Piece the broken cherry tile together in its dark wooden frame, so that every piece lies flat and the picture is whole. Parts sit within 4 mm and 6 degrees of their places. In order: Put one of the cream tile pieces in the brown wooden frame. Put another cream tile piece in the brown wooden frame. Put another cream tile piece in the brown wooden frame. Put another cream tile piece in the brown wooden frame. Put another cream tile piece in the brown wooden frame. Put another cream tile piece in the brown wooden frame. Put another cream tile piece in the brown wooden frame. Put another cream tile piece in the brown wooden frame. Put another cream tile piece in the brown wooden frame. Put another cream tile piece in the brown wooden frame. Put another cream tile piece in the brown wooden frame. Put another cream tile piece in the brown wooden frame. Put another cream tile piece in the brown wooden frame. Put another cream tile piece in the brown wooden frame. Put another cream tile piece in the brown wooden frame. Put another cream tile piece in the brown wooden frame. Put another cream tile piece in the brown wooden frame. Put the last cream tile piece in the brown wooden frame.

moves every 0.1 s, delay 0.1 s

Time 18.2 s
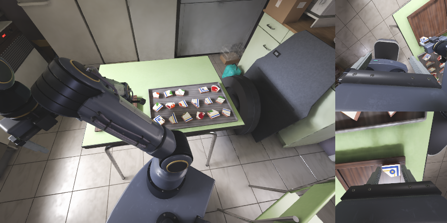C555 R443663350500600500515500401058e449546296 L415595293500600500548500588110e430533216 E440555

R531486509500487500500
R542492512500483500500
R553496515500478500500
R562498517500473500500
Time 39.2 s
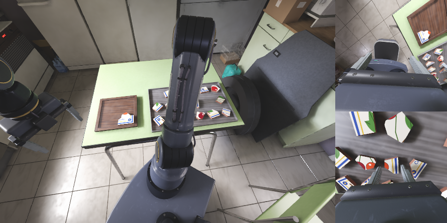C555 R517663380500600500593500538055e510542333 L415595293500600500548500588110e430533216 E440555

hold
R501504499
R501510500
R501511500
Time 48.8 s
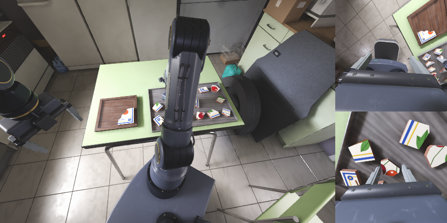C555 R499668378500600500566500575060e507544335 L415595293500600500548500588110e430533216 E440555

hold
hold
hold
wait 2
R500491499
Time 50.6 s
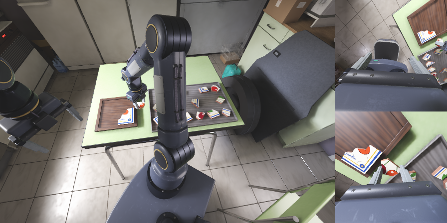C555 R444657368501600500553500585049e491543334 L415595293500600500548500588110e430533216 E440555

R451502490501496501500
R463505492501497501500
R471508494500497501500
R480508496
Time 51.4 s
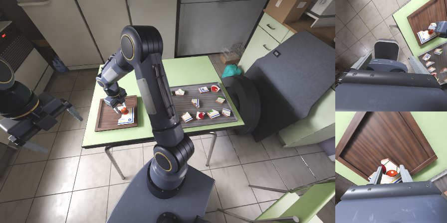C555 R426661364500600500549500587049e477549337 L415595293500600500548500588110e430533216 E440555

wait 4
R501501499500499500500
R501503499
R501504499
R501505499
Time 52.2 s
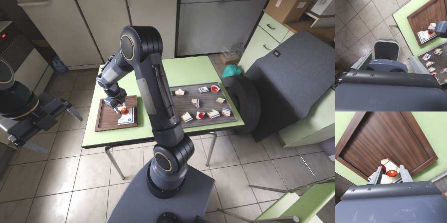C555 R426662364500600500548500588049e477550338 L415595293500600500548500588110e430533216 E440555

R500505499
R500504499
R501505499
R502506498
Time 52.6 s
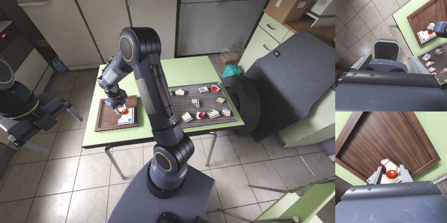C555 R426665364500600500548500587049e475551339 L415595293500600500548500588110e430533216 E440555

hold
hold
R500499499
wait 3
R500499499500500500514
R500499499500500500506
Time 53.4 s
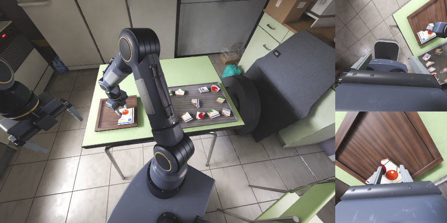C555 R426666364500600500548500587049e475551339 L415595293500600500548500588110e430533216 E440555

hold
R501499499
hold
hold
hold
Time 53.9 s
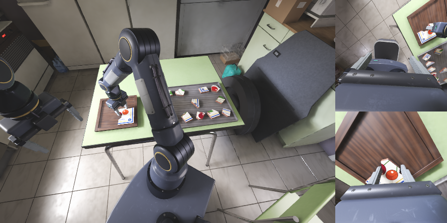C555 R426666364500600500548500587055e475551339 L415595293500600500548500588110e430533216 E440555

hold
R500493499
R501487499501500500505
R508483502501502500500
R517482507500505500500
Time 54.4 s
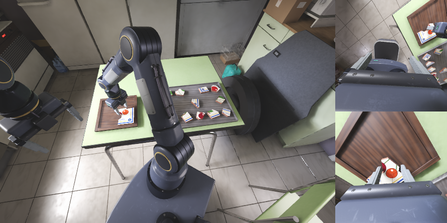C555 R428662365500600501549500587055e478549337 L415595293500600500548500588110e430533216 E440555

R528485513500508500500
R540490519500512500500
R551495524500515500500
R558498527500517500500
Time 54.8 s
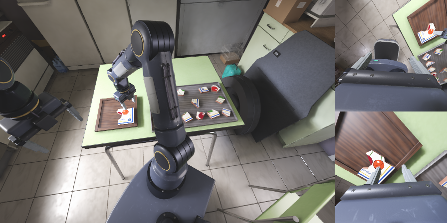C555 R443658373500600500563500578060e488545336 L415595293500600500548500588110e430533216 E440555

R561499529500518500500
R561499529500518500500
R562499530500518499500
R559500527500517499500
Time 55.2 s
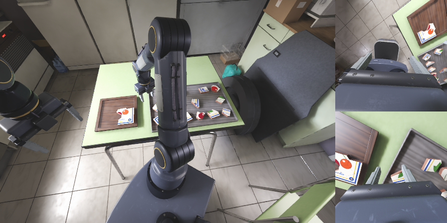C555 R469658386500600500581500558060e497545337 L415595293500600500548500588110e430533216 E440555

R554501525500516500500
R547504522500514500500
R536507517500511500500
R528508512501508500500
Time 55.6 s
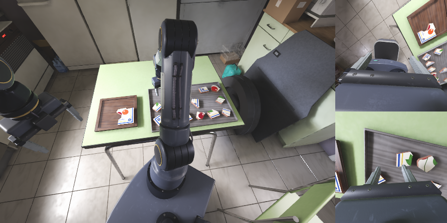C555 R489660396499600499592501540060e501547341 L415595293500600500548500588110e430533216 E440555

R520507508501505499500
R513505505500504499500
R506503503500502500500
R503501501
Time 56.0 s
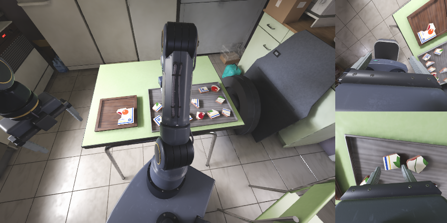C555 R495663399500600500594500534060e502550343 L415595293500600500548500588110e430533216 E440555

hold
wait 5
R500499498
hold
hold
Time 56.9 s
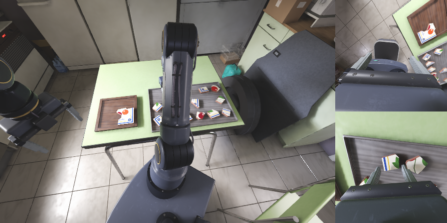C555 R495663399500600500594500534060e502550343 L415595293500600500548500588110e430533216 E440555

hold
R500504499
R500509498
R500511498
R500509499
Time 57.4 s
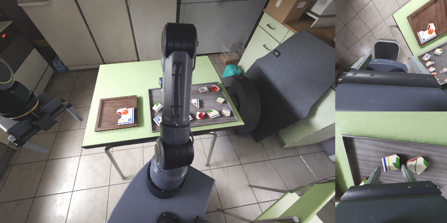C555 R495666399500600500594500534060e502551345 L415595293500600500548500588110e430533216 E440555

hold
hold
hold
R500499499500500500478
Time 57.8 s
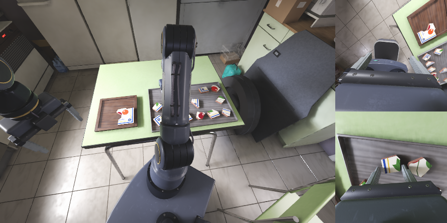C555 R495668399500600500594500534060e501552345 L415595293500600500548500588110e430533216 E440555

hold
hold
hold
hold
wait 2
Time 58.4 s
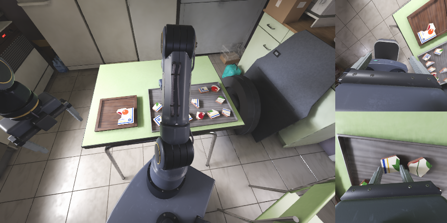C555 R495668399500600500594500534048e501552346 L415595293500600500548500588110e430533216 E440555

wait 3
R501491499
R500482498
R497478497501495500500
R492480496500489500500
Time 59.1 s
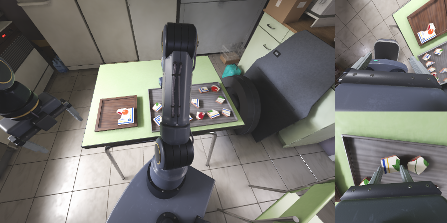C555 R494662399500600500593500537048e502549342 L415595293500600500548500588110e430533216 E440555

R486483495500481500500
R481486493500473500500
R475491490500465500500
R472496488500461500500
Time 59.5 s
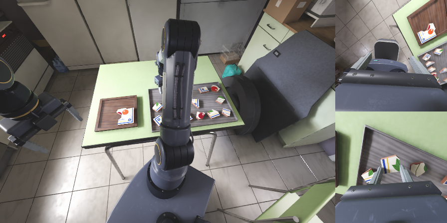C555 R485656396500600500567500574048e503546339 L415595293500600500548500588110e430533216 E440555

R470499489500459500500
R470499489500458500500
R470499488500459500500e500502503
R470499488500458500500
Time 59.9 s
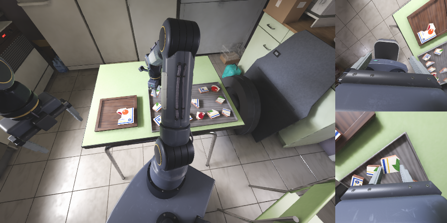C555 R473656391500600500518500598048e502546339 L415595293500600500548500588110e430533216 E440555

R471499489500459500500
R469499489500458501500
R469499488500458501500
R471499489501458500500
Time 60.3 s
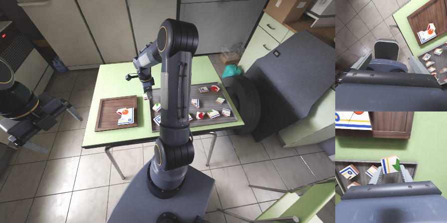C555 R460657387500600500458500591048e500548341 L415595293500600500548500588110e430533216 E440555

R470499489501457500500
R470499489500458500500
R470498489500459500500
R470499488500459500500
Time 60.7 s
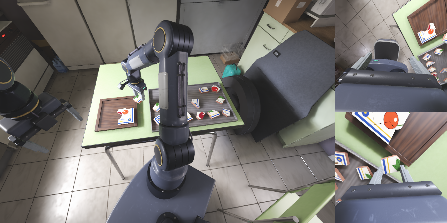C555 R447657382500600500412500548048e497550344 L415595293500600500548500588110e430533216 E440555

R474500490500463501500
R478502491500469501500
R482505493500475500500
R486508494500481500500
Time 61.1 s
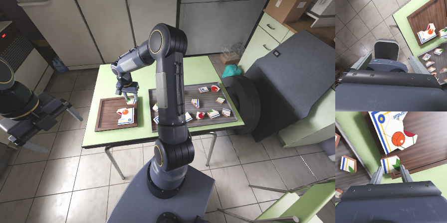C555 R437659378500600500400500498048e493554347 L415595293500600500548500588110e430533216 E440555

R491507496500487500500
R494505497501491500500
R497502498501495500500
R499501498
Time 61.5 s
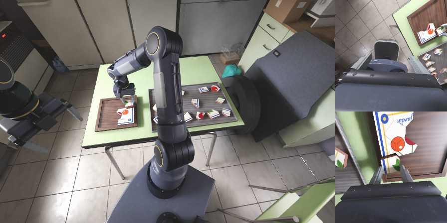C555 R434661378500600501401500487048e491556349 L415595293500600500548500588110e430533216 E440555

hold
R501499499500500500500
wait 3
R500499499
hold
hold
R500500499
R500502499
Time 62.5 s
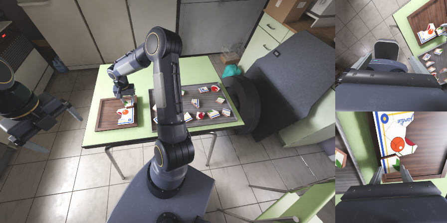C555 R434661378500600500401500487048e491556349 L415595293500600500548500588110e430533216 E440555

R500504500
R500505500
R500504499
R499504498
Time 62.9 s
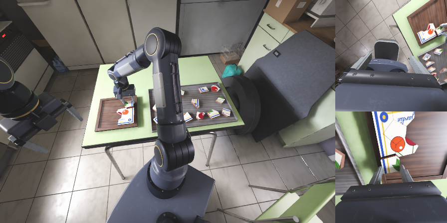C555 R434663378500600500401500487048e490557350 L415595293500600500548500588110e430533216 E440555

R500505498500499500500
R501506498
hold
R500500498
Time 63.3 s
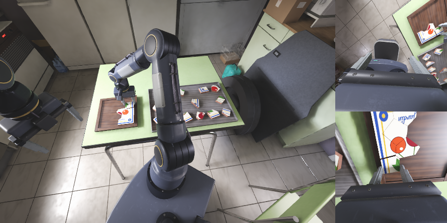C555 R434666377500600500401500486048e490559351 L415595293500600500548500588110e430533216 E440555

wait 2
R501499499500500500515
R501499499500500500505
hold
R500499499
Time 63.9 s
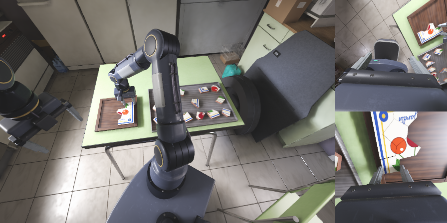C555 R434666377500600500401500486052e490559351 L415595293500600500548500588110e430533216 E440555

hold
hold
hold
hold
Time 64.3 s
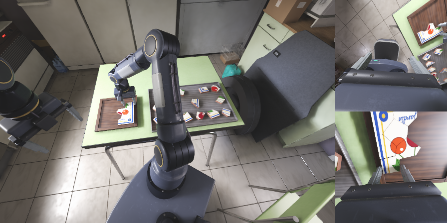C555 R434666377500600500401500486053e489559351 L415595293500600500548500588110e430533216 E440555

hold
R500493499
R502487499500501500510
R509483500500504500500
R518483500500508500500
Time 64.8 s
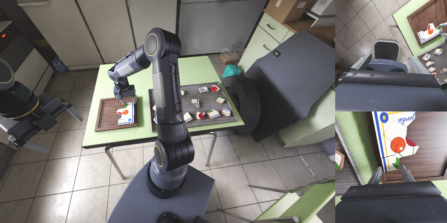C555 R436662378500600500401500488053e492556349 L415595293500600500548500588110e430533216 E440555

R530485501500514501500
R542490502500519500500
R554495504500524500500
R561498504500528500500
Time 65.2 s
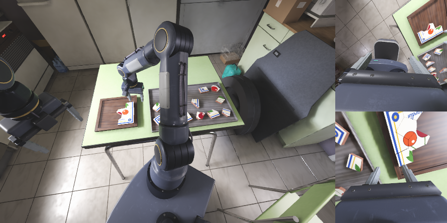C555 R452658379500600500401500515063e501549343 L415595293500600500548500588110e430533216 E440555

R565499504500530500500
R566499504500530500500
R565499504500529500500
R564499504500529499500
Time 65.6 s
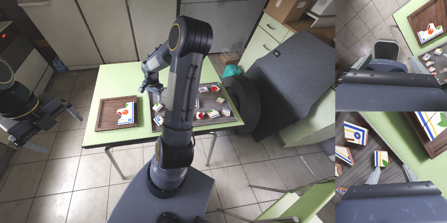C555 R484658382500600500421499561063e510544335 L415595293500600500548500588110e430533216 E440555

R563499504500529499500
R564499504500529500500
R566499505500530500500
R566499505500530500500
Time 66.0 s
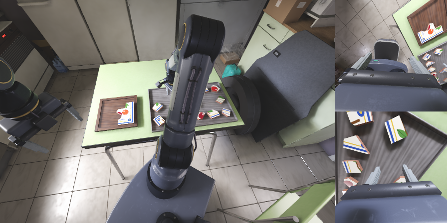C555 R511658385500600500455500589063e515542331 L415595293500600500548500588110e430533216 E440555

R563499504500529500500
R565499504500529499500
R565499504500530499500
R564500504500529500500
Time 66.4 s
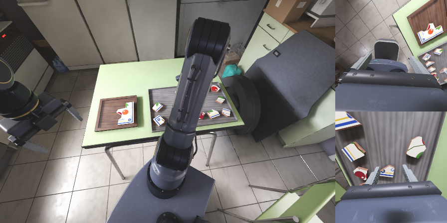C555 R539658388500600500497500600063e519545333 L415595293500600500548500588110e430533216 E440555

R566499504500530500500
R565500504500529500500
R557502504501526499500e521518512
R548505503501522499500
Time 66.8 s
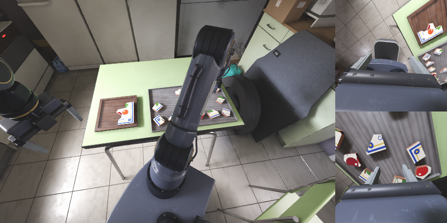C555 R562658390500600500533500594063e527552339 L415595293500600500548500588110e430533216 E440555

R539507502500518500500
R530508502500514500500
R520507501500509499500
R513506500500505499500
